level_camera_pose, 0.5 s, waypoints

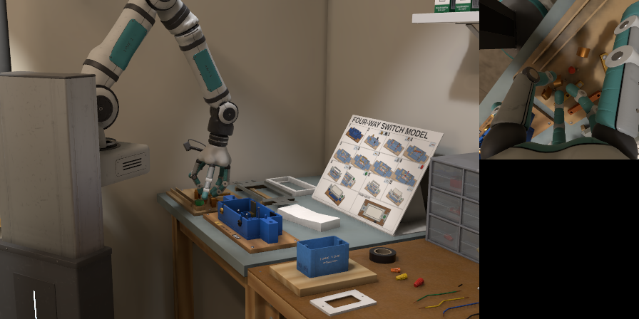R -99 481 1850, -20 98 1, 95 20 25, 26, tips 0 -21 147, 111 -36 130, 12 17 146, -12 17 146, -112 -36 130. Base. Camera 521, 0 20 98, 100 1 0
R475620713480598501595520525026t500500500i500500500m500500500r500500500l500500500 B500500500

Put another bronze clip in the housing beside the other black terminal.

R475624713479598501594520526026i502500498l499499498 B501500500
